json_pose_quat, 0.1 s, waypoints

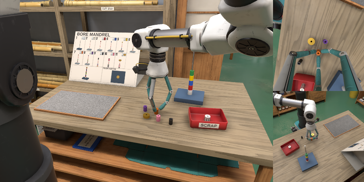R 500 -231 790, -1 0 -100, 94 -34 0, 21, tips 0 -16 200, 15 9 199, -15 8 199. Camera -212 -249 1210, 89 12 -43, 13 -99 -2
{"arm": {"position": [0.500, -0.231, 0.790], "rotation": [0.001, -0.819, -0.574, 0.002], "gripper": 0.021, "thumb": [0.000, -0.016, 0.200], "index": [0.015, 0.009, 0.199], "middle": [-0.015, 0.008, 0.199]}}

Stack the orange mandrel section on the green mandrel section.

{"arm": {"position": [0.499, -0.232, 0.780], "gripper": 0.013, "thumb": [0.000, -0.012, 0.200], "index": [0.011, 0.007, 0.199], "middle": [-0.012, 0.007, 0.199]}}
